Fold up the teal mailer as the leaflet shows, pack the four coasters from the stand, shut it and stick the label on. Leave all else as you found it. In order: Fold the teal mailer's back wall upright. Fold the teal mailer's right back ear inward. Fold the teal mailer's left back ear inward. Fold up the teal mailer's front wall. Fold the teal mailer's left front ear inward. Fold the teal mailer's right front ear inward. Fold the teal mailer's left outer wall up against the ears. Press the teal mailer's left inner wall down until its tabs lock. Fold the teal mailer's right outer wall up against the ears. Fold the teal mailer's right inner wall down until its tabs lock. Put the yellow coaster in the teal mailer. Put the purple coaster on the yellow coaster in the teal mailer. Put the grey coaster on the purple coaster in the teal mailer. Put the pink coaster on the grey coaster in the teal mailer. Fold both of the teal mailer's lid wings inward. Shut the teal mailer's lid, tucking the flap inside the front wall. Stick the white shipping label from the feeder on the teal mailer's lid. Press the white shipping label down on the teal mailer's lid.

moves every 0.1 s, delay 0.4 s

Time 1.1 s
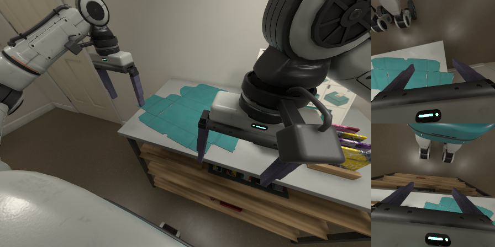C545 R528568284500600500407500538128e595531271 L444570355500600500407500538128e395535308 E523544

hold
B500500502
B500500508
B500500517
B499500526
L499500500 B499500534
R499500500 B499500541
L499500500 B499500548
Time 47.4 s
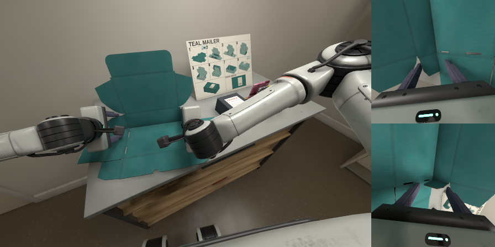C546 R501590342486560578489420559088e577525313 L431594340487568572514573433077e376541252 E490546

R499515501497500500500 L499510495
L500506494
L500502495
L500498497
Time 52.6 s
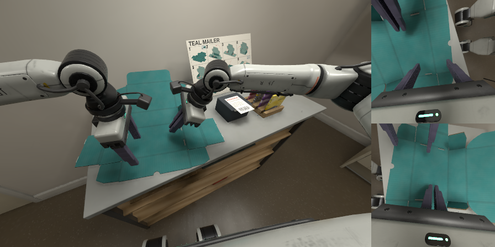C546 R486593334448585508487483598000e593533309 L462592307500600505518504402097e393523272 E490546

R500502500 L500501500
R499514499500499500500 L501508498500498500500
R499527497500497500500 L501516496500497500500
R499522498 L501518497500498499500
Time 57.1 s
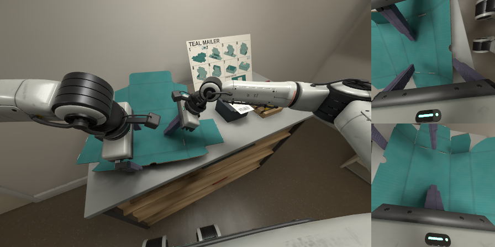C546 R481602336441581503485485598000e592541310 L462588311493595532518532407128e394519272 E490546

L494506530502499500500
L494512528
L495516526
L496512517
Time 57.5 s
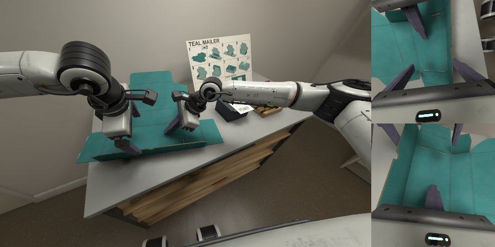C546 R481602336441581503485485598000e592541310 L460583322493595532518533407128e395517272 E490546

hold
L501497494
L503491485
L504490479
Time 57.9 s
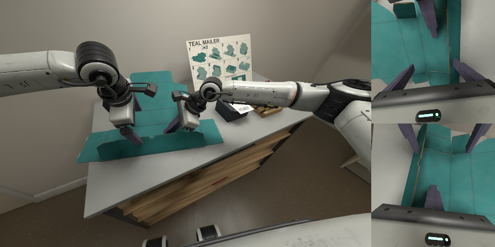C546 R481602336441581503485485598000e592541310 L458586333493594532519533407128e396520275 E490546

L504492477501500500494
L500487472
L494481467500500499460e485487482
L482486463498501493460
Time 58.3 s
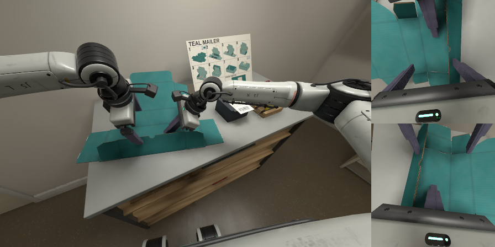C546 R481602336441581503484485598000e592541310 L458585331493594533519534408128e396520274 E490546

L472497460495502485460
L466504459493503480460
L466506458493504479460
L466506459493504479460
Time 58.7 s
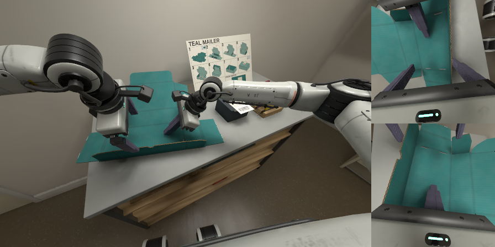C546 R481602336441580503484485598000e592541310 L458579319494594534519535408116e392516269 E490546

L468505461494503480465
L479503475496502487500
L493501491
L500501500
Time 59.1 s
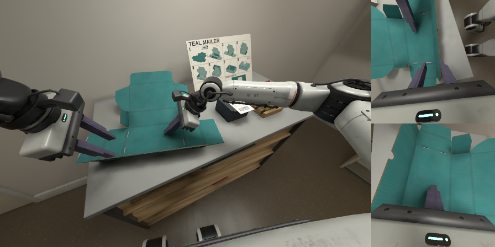C546 R481602336441581503484485598000e592541310 L445579301520594527522523405035e371526239 E490546

hold
hold
hold
hold
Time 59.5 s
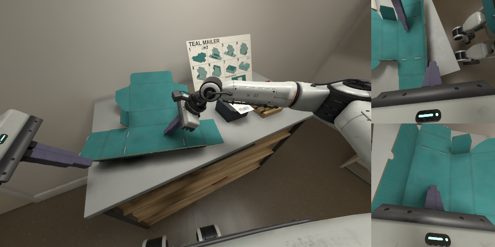C546 R481602336441581503484485598000e592541310 L436580291539589522523513404000e367533215 E490546

L499501501
hold
L499501500
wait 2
L498518503502500500500
L496536505504501501500
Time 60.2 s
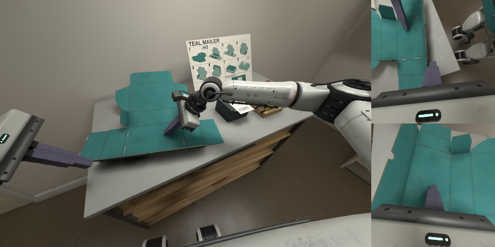C546 R481602336441581503484485598000e592541310 L436580291539590521523513404000e367533216 E490546

L495542505505501501500
L495537507505501501500
L493520516
L492501526
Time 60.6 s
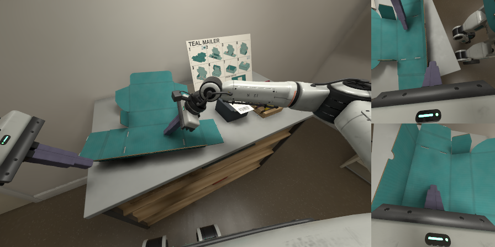C546 R481602336441580503484485598000e592541310 L435583291538590522523514404000e367534215 E490546

L495491532
Re498501501 L499489533e502494530
L507490533501499500500
L515492531
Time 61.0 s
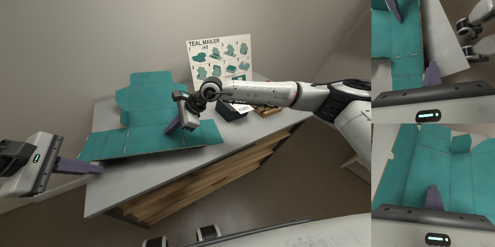C546 R481602336441581503484485598000e592541310 L433598295538589527521520404000e367536214 E490546

L524496525
L529501518
L532506510
L533509501
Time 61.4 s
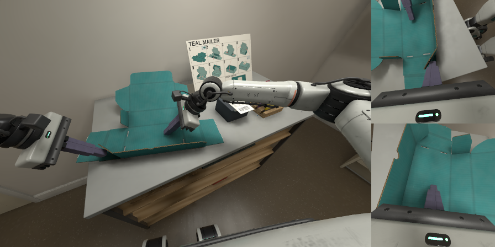C546 R481601336441581503484485598000e592541310 L433594308538589527521520404000e368534227 E490546

L530512491
L525512485
L514508489
L503502498
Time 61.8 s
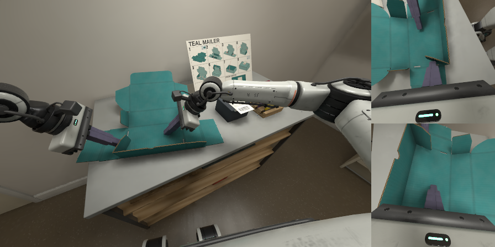C546 R481602336441581503484485598000e592541310 L445594317537589527522520405000e371533241 E490546

L490496508
L480491514e498494494
L474490512
L470491506
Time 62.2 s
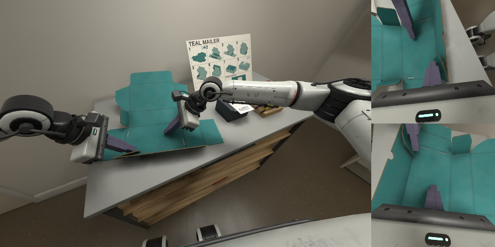C546 R481601336441580503484485598000e592541310 L455598312537589528522521405000e373535245 E490546

L469493499
R502507497 L470492495
R507496498499502497500 L475476498498501501500
R516482499499504496500 L485460505496501501500
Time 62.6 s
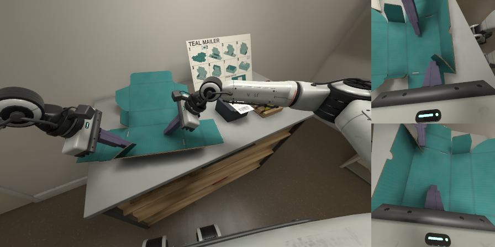C546 R481602336441580503484485598000e592541310 L448595316538588528522521405000e372533242 E490546

R532472499501503495500 L506464517496501501500
R547473496501501493500 L526478527497500501500e516485542
R556485494501500494500 L539493532e521487547
R559495494501500495500 L542505531e523494544
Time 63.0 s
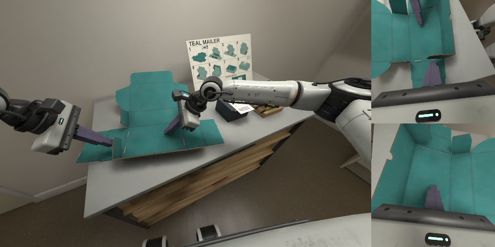C546 R483601336442582503485486598000e593540309 L435589315538589527521520404000e369533234 E490546

R560501493500500496500 L537524523e520504535
R557503491500500497500 L528540514e513511522
R545506477500500497500 L520547507
R531509461500500496500 L514547503
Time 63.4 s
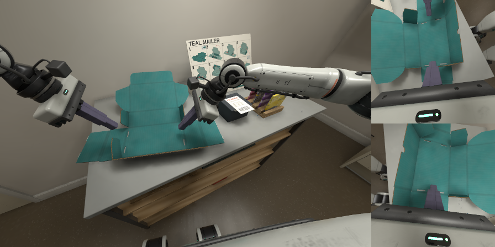C546 R501591334449586507487485598000e605533303 L444578325537590522520516403000e375527249 E490546

R516510449500500496500 L507538501
R506510447500500497500 L502526500
R501506466 L500514499
R500503489
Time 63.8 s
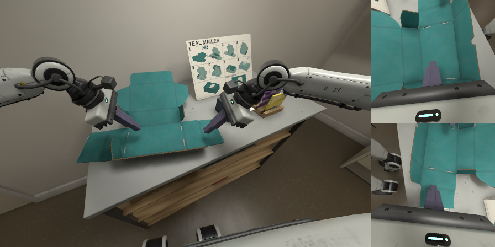C546 R524592329453588508487484598000e622534288 L456592332537590522521515403000e382530261 E490546

hold
hold
hold
hold
